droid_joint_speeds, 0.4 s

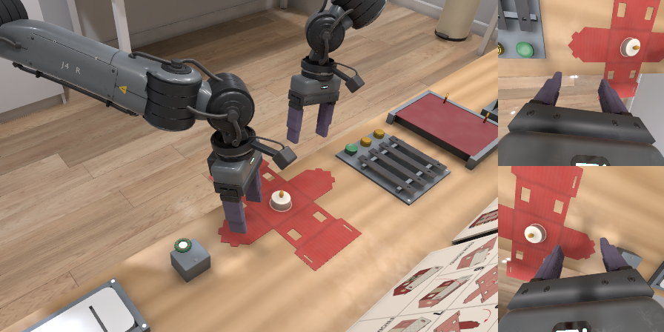R joints -4 18 -36 96 -23 -70 -148, 343 -91 867, 19 7 -98, 50 -86 4, 70. L joints 56 41 -123 110 -23 -41 -52, 261 148 875, 15 -18 -97, -14 -98 16, 70. Torso joints 722. Base. Camera 712 -428 1411, -55 51 -66, 65 76 4

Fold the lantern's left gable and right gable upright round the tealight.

[0.05, -0.09, 0.23, -0.32, -0.81, -0.06, -0.05, 0.26, 0.24, -0.55, -0.12, -0.57, -0.64, 0.54, -0.71, 0.26, -0.001, 0.000, 0.000, 0.000]
